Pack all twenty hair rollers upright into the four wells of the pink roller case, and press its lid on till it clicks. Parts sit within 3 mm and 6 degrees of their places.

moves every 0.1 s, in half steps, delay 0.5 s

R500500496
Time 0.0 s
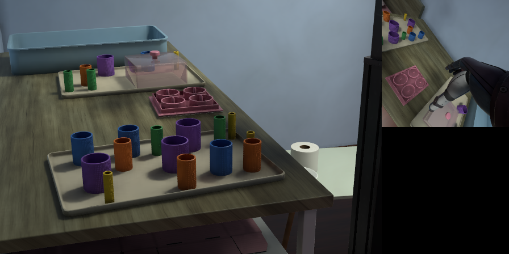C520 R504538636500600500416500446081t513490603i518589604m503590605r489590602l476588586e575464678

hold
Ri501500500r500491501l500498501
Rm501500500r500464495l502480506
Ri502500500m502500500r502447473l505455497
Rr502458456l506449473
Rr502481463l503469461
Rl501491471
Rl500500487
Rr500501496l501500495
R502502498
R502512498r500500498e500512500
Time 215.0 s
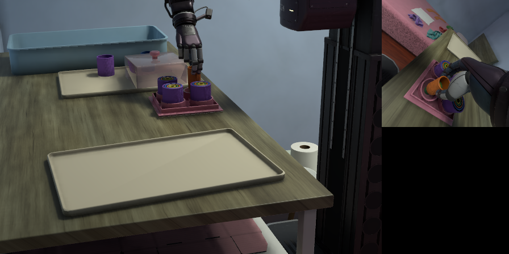C520 R506593627501600499522499402029t512516604i520558605m505558605r492536547l482535543e503543715

R501510497
R502510499t502509499
R502510499
R502506499
hold
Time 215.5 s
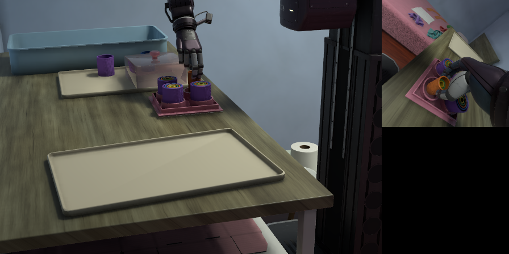C520 R506596627501600499522499402029t512516604i520558605m505558605r492536547l482535543e503545715

hold
R502502499t500507499i499497499m500497499
R502504499t500502500i500499500m500499500
Rt500499500i500501500m500501500
Rt500497500i500503500m500503500
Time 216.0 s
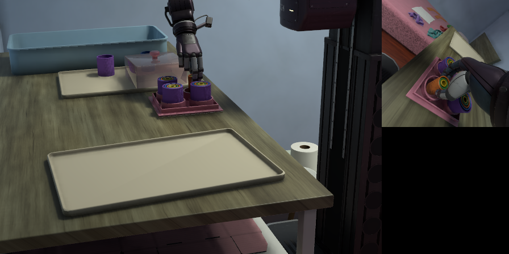C520 R506598627501600499522499402029t513516605i520558605m505558605r492536547l482535543e503546715

Rt500495500i500505500m500505500
Rt500493500i500509500m500510500r500500501l500499503
Rt500496500m500508500r500498505
Rt500499500r500499504l501498505
Rm500501500r500498504l500500503
Rr500498503l500500502
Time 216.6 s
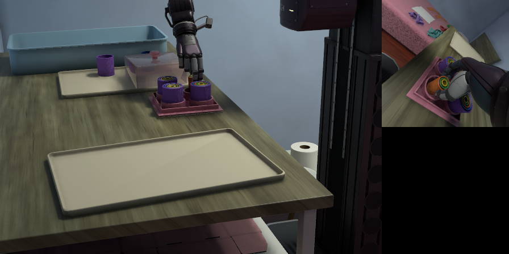C520 R506599627501600499522499402036t513513605i520561605m505561605r492536547l482535543e503546715

R501496497t500495500i500506500m500505500r500499503l500500501
R500476500500502500500t500492500i500508500m500508500l500500501
R495456509500506500500e502472514
R472454541500526500500r500501501l500500501e521466546
R453464576500544500500e544466579
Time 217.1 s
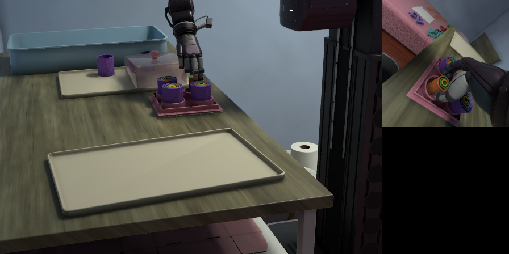C520 R506598627501600499522499402047t513510605i520568605m505569605r492533553l482534548e503546715

R441474599500556500500l501499501
R438480607500560500500l501499501
R438484607502562499500
R443486607502562499500
R446486608503562501500
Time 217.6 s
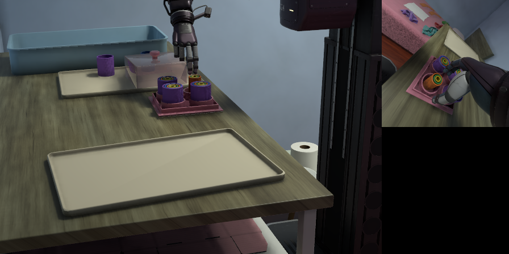C520 R500590635500600499504499400062t512502605i520576605m505577605r492534555l481534549e508540724

R449488611503562501500
R450492613503562501500
R452498612503560501500
R454506613501560502500
R459516613500560500500
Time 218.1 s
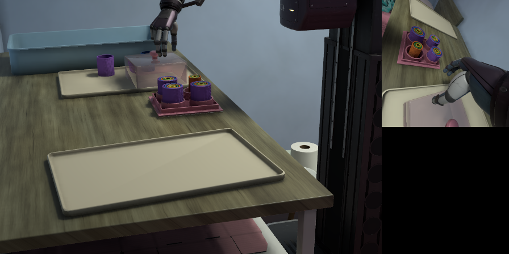C520 R485586662501600499455499411062t512502605i520576605m505577605r492534555l482533550e523536740

R465522602502554499500
R471524586503546501500
R480524557503532501500
R490522535503520501500
R496512515
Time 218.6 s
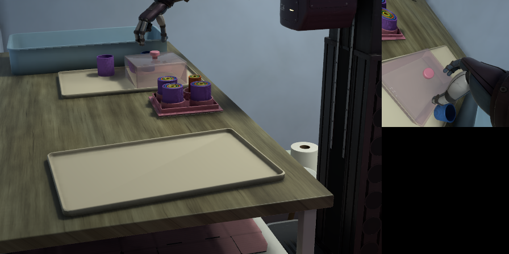C520 R473586692500600499414499449062t512502605i520576605m505577605r492534555l482533550e539533750

hold
R501500497500500500500
hold
hold
hold
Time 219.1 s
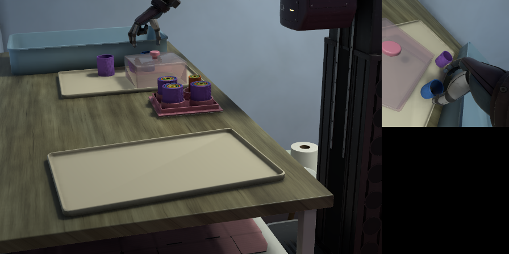C520 R467592710500600500402500478062t512502605i520576605m505577605r492534555l482533550e543532752

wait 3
R503512497t500504500i500494500m500495500
R505526498
R505536498i500494500m500495500
R504536498t500503500i500495500m500495500
R501524497t500504500i500495500m500495500
R499512498i500495500m500495500
Rt500504500i500495500m500495500
Rt500504500i500495500m500495500
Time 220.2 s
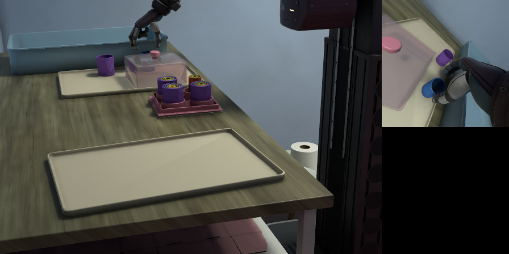C520 R467595710500600500402500479055t513505605i520571605m505572606r492534555l482533550e543533752

Rt500504500i500495500m500494500
Rt500499500i500501500m500494500
Rt500502500i500499500m500499500
Rt500508499i499497500m500498499r500500499l500500499
R501494497t501514498i499495499m500496498r500500497l500500498
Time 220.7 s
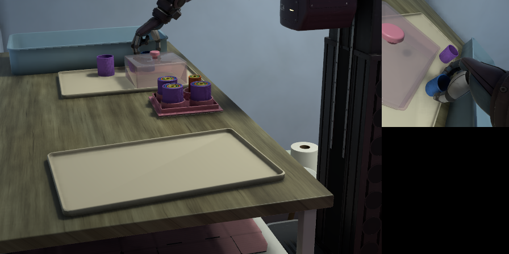C520 R467600710500600500402500478042t513510605i520564605m505565606r492534555l482533550e542534752

R501476497t501512499
R503450497t500508499i500496499m500496498l501500498
R503416492500496500500r500500498l501501498
R503394481500490500500m500496499r500500498
R508404446500476500500r500500498l500500498
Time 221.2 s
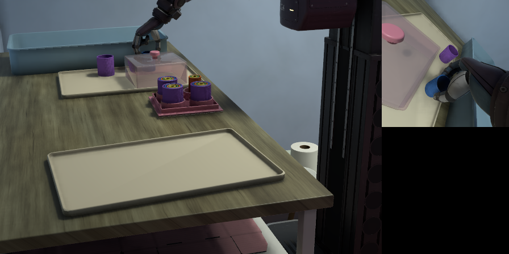C520 R467600710500600500402500479040t513510605i520562605m505562606r492534555l482533549e542534752

R516428409500458500500t501510499i499495499r500500498l500500498
R522456389499446498500t501511499m500495499r500500498
R527476380499440498500t501512499i499494499m500494499r500500498l500500498
R534490377500438500500r500501498l500501498e442500474
R542496378500438500500e439498466
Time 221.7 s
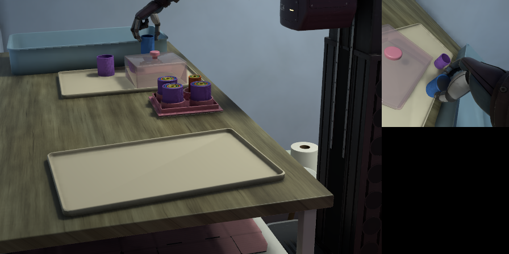C520 R468584708500600500403500475039t512511604i520562605m505562605r492534551l483534547e545531753

R548502382500438500500e439500462
R553508384499438498500
R556512387497438499500r499501499l500501500
R562516389497438499500
R568516393500438500500
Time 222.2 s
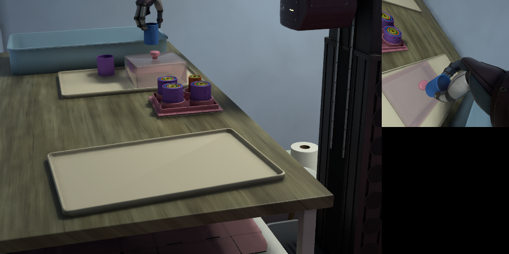C520 R475572677500600500429500430039t513511604i520562605m505562605r492534548l482534543e530531746

R571514395500440500500e437514423
R566514409500446500500e446512430
R560514425499454498500e456510432
R544516447499468498500e471512450
R529516467497480499500
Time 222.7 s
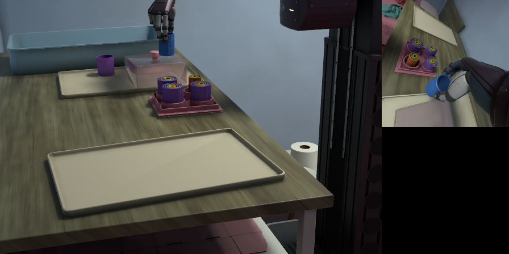C520 R490575647500600500479500402038t513511604i520562605m505562605r491536547l482535543e513534731

R516512486498492501500
hold
R502500499500500500500
hold
hold
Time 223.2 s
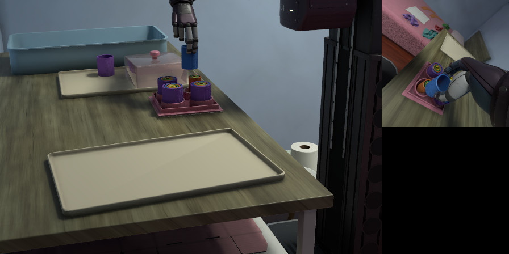C520 R504580628500600501519500402038t513511604i520562605m505562605r491536547l482535543e502537715

hold
hold
hold
R504502498
R504506498502500499500
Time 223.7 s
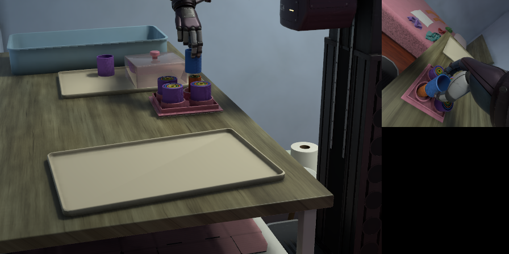C520 R505581627500600500522500402038t513511604i520562605m505562605r491536547l482535543e502538715

R505510498
R505510498503500497500
R504510498
R502510499
R502512499
R501512497
R501512497
R501510497
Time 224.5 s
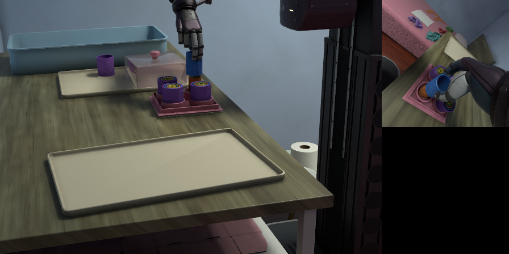C520 R506582627501600501522501402038t513511604i520562605m505562605r491536547l482535543e502539714

R502510499
R502512499
R501512497t500512498i500495499r500501500
R501510497
R501510497
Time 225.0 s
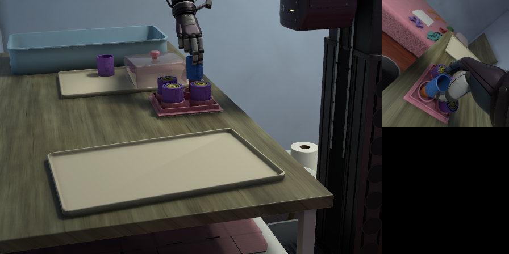C520 R506586627502600501522501402038t513511604i520562605m505562605r491536547l482535543e502540714

R501512497
R501512497
R502510499
R502510499
R501512497
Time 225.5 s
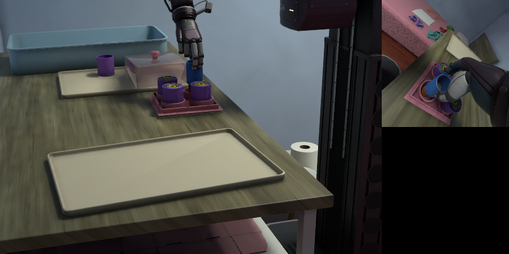C520 R506589627502600501522501402038t512511604i520562605m505562606r491536547l482535543e502542714

R501512497
R501510497
R501510497
R501512497
R502512499
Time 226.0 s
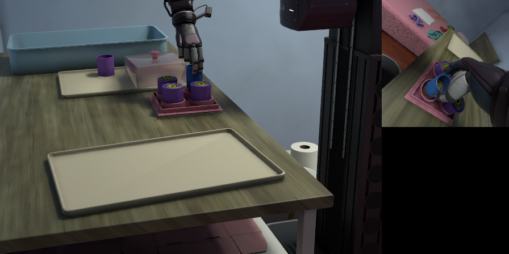C520 R506592627502600501522501402038t512511604i520562605m505562606r491536547l482535543e502544714

R502510499
R502510499
R504512498
R504510500
hold
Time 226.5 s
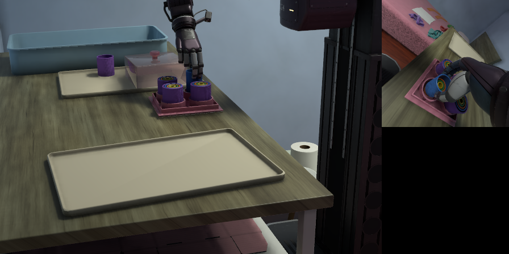C520 R506595626502600501522501402038t512511604i520562605m505562606r491536547l482535543e503546713

hold
R501500497t501511499m500494498
R501502497t500505500i500497500m500497499
R501504497t500499500i500501500m500501500
Rt500498500i500503500m500503500
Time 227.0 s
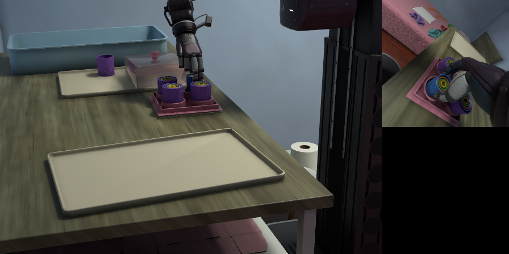C520 R506598627502600501522501402038t512511604i520562605m505562606r491536547l482535543e503547714

R502500499t500496500i500505500m500505500
Rt500493500i500509500m500510500r500499502l500499502
Rt500496500m500508500
Rr500498505l501498504
Rt501501500r500500504l500499503
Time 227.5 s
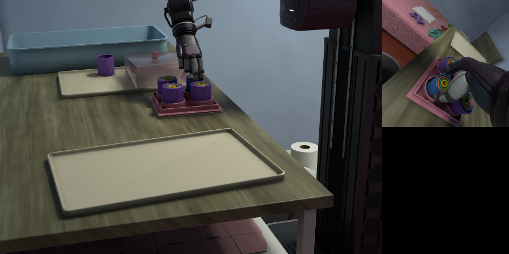C520 R506599626502600501522501402041t512510604i520563605m505563605r491536547l482535543e503548713

Rr500500503l500500503
Rt500501500i500501500r500500502l500500501
R502496499t500495500i500506500m500506500l500500501
R498474501500502500500t500492500i499509500m500508500r500500502l500500501
R485452507501506502500m500507500
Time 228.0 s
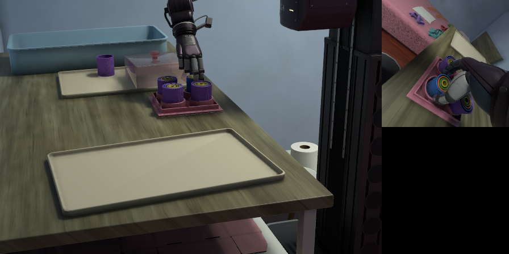C520 R506599627502600501522501402055t512505604i520572605m505573605r491534552l482533547e503548714

R449458528501522502500r500500501e510468531
R409478552500540500500i500501500r500499501e521472547
R391490569500552500500
R390496576501554502500
R391498580501554502500
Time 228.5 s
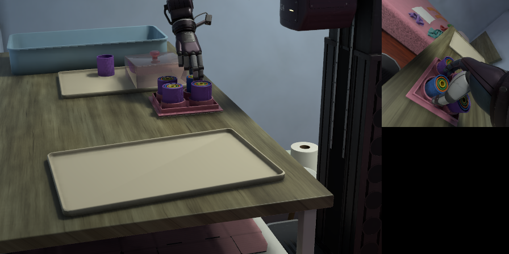C520 R505595627502600501521501402067t513500604i520579605m505579606r491535554l481534549e503547714

R396498584501554502500
R402498588501554502500
R404498594502554504500
R410498598502554504500e519490522
R414498600501554502500e515488518
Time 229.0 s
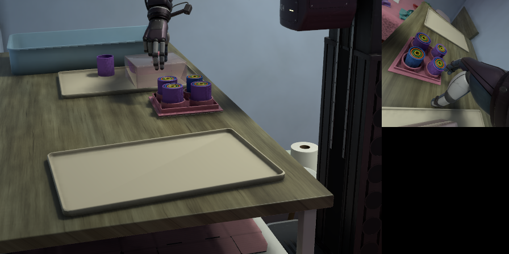C520 R477590645502600501477501403072t513497604i520581605m505581606r491534556l481534549e510540727

R416498606501554502500
R423500607501552502500
R434498602502548504500
R445500593502544504500
R462506566501532502500
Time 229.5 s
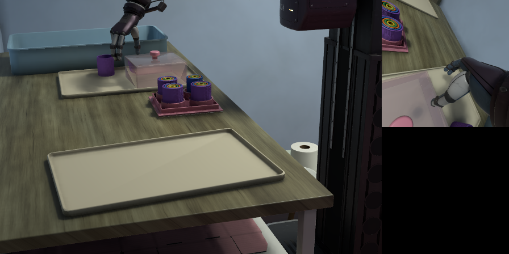C520 R452590671501600500433501426072t513497604i520581605m505581606r491534556l481534549e515538733

R477512541501518502500
R490510518503508501500
hold
R501500497
hold
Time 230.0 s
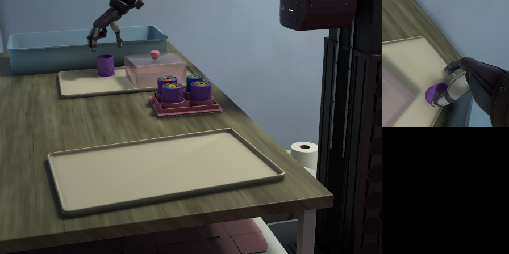C520 R437590694500600499410500456072t513497604i520581605m505581606r491534556l481534549e516538735

hold
hold
hold
hold
R504510498t500506500i500494500m500495500l501499501
R505524498
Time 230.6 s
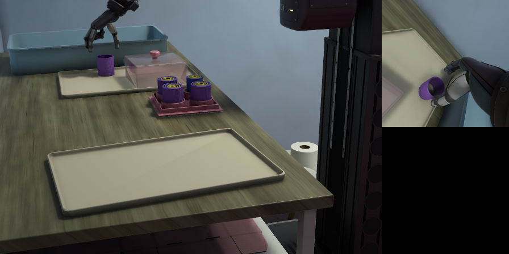C520 R434592698500600500408500461072t513497604i520581605m505581606r491534556l481534549e516539734

R505532498t500506500i500495500
R504532498t500505500i500495500m500495500
R502524499t500505500i500495500m500495500
R502512499t500505500i500495500m500495500
Rt500505500i500495500m500495500
Rt500505500i500495500m500495500
Rt500499500i501500500m500495500
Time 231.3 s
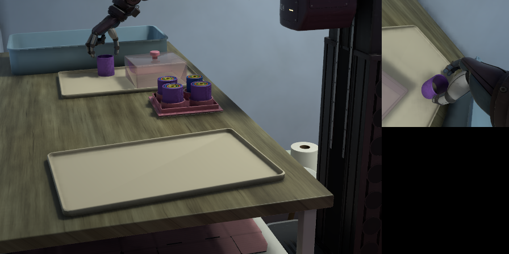C520 R435598698500600500408500461058t513504604i520574605m505575606r491534556l482533550e516541734

Rt500505500i500499500m500499499
Rt500510500i500497500m500498499r500500498l500500499
Rt501515499i499494500m500496499l500500498
R501494497t501513499m500494499r500500497l501500498
R503474497i499492500m500493499l501500498e502482505
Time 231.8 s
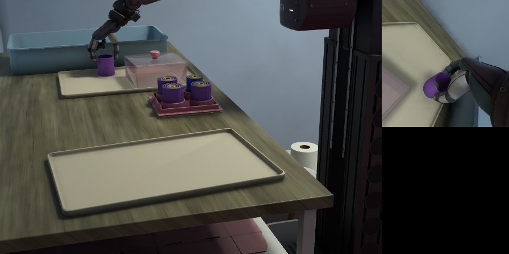C520 R435600698500600500408500461049t513508604i520569605m505569606r491534556l482533550e516542733

R506448493500498500500r500500498l501500498
R519418483500492500500r500500498l500500498
R535402466500482500500
R558422443500468500500t500513499r500500498l500500498
R576454424499458498500
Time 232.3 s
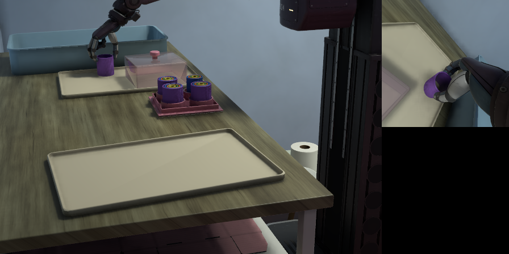C520 R435599698500600500408500461048t513510605i520570605m505570605r492534553l482533548e516542733

R586480413499452498500i500493499r500500498l500501498
R591492406500448500500
R595500404499446498500
R593500405499446498500m500494499r500501499l500501499e493500494
R591500406499448498500e485500487
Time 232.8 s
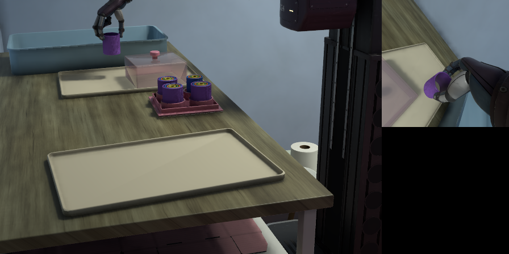C520 R446579687500600500418500443048t513509605i520569606m505569605r492533550l482533545e520534738

R593500405499448498500e478502479
R593502405499448498500e468502468
R591502406499448498500r500501499e462504460
R591500406499448498500e457512449
R592500408499448498500e456510445
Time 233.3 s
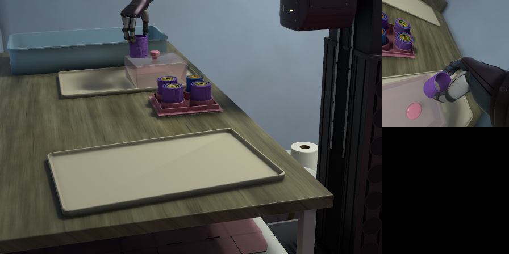C520 R467578665499600500449500414048t512509605i520569605m505569605r492534548l482534543e520534738

R583500416500454500500
R573502428500460500500
R551508448499472498500t502513498r499501499
R534512467499482498500
R518508485
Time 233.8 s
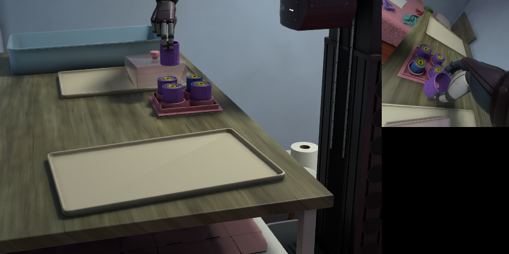C520 R491578641500600500494500400048t512509605i520569605m505569605r492535547l482535543e511535729

R506504495
hold
hold
R502498499500498500500
hold
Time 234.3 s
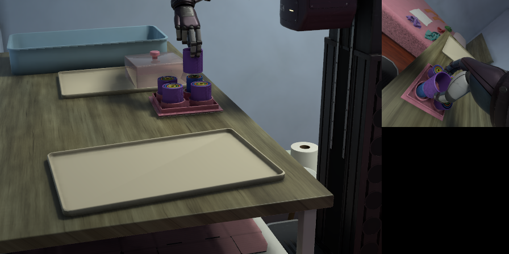C520 R505580627500600500521500402048t513509604i520569605m505569605r491536547l482535543e502538715

hold
R501500497
hold
hold
hold
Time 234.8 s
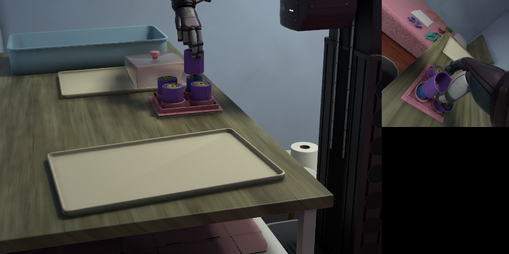C520 R505580627500600500522500402048t513509604i520569605m505569605r491536547l482535543e502538715

R502504499
R502508499
R502512499499500498500
R502512499
R502510499
R502510499
R502512499t500513499
R502512499
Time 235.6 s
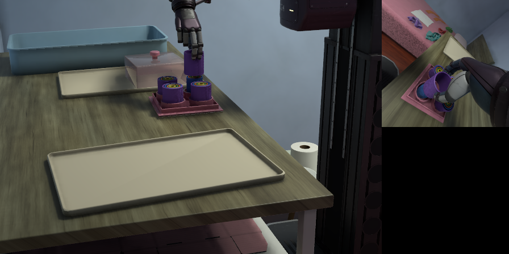C520 R505582627500600500522500402048t513509604i520569605m505569605r491536547l482535543e502539715

R501510497
R501510497
R502512499
R502512499
R502512499
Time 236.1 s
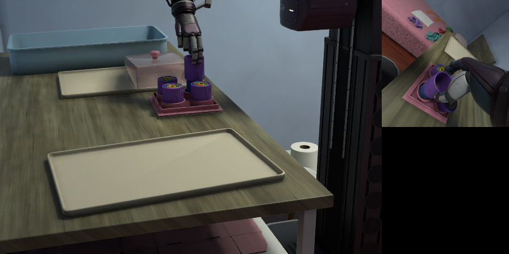C520 R505585627501600500522499402048t513509604i520569605m505569605r491536547l482535543e502541715

R502510499
R502510499
R502510499
R501512497
R501512497
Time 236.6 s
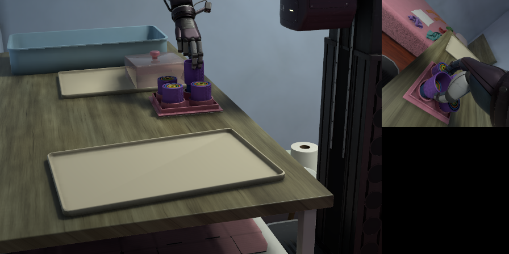C520 R505588627501600500522499402048t513509604i520569605m505569605r491536547l482535543e503542715

R504510498
R502510499
R502510499
R501512497
R501512497
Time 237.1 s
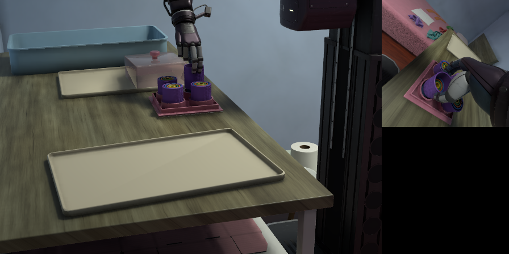C520 R505591627501600500522499402048t513509604i520569605m505569605r491536547l482535543e503544715

R502512499
R502510499
R502510499
R502510499
R502512499
